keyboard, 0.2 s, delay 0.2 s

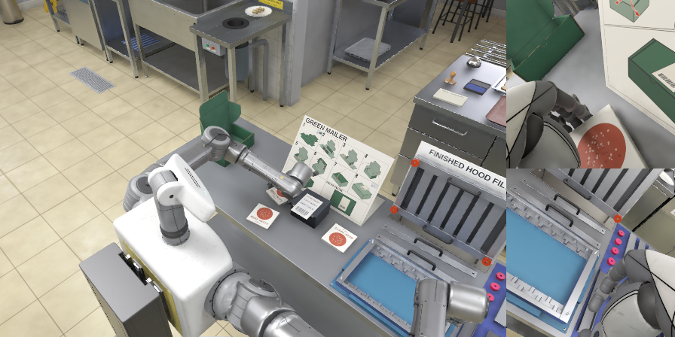R 496 1023 486, -15 98 -14, 70 21 68, 11, tips 16 31 122, 18 70 124, 7 47 80, -11 43 71. L 120 1231 1172, -3 100 0, 56 2 -83, 94, tips 10 5 133, 25 -105 136, 6 -106 135, -11 -106 131. Base. Camera 1245, 0 68 73, 100 1 0

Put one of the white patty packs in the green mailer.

L> a1 r4 x15
